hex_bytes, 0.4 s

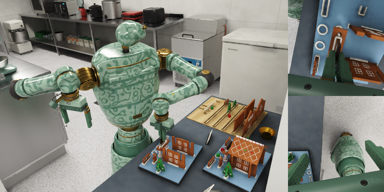R -334 549 847, 0 100 0, -92 0 38, 110. L 29 752 959, 0 100 0, 83 0 -56, 5. Base. Camera 871, -4 47 88, 100 9 0

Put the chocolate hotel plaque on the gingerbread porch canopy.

8008008008008008000007F97FB871800800800F26800800800
